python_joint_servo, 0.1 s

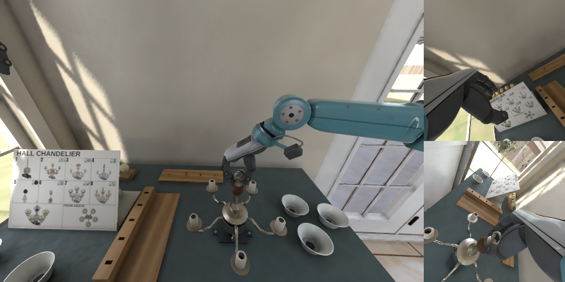R joints 129 51 -104 111 111 -58 -4, 481 -149 263, -3 -7 -100, 47 88 -8, 17, tips 13 29 124, 22 62 126, 4 61 125. L joints 151 42 -93 64 96 -99 22, 539 329 549, 0 0 -100, -100 0 0, 50, tips 15 -14 125, 21 -79 125, 4 -80 126. Torso joints 224. Base. Head -11 27. Camera 193 -18 547, 87 -17 -46, -19 -98 0
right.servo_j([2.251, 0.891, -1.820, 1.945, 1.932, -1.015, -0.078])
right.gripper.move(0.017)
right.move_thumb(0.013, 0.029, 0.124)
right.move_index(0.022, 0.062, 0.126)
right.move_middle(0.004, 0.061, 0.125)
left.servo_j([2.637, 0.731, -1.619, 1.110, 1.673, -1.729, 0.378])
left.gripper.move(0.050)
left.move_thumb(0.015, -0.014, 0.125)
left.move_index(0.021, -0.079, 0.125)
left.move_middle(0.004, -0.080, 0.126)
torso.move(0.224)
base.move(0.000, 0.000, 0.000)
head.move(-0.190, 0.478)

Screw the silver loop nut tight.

right.servo_j([2.401, 0.868, -1.957, 2.083, 1.667, -0.984, 0.574])
right.gripper.move(0.002)
right.move_thumb(0.018, 0.049, 0.118)
right.move_index(0.021, 0.048, 0.121)
right.move_middle(0.004, 0.055, 0.122)
left.servo_j([2.639, 0.731, -1.618, 1.110, 1.673, -1.730, 0.378])
left.move_middle(0.004, -0.080, 0.125)
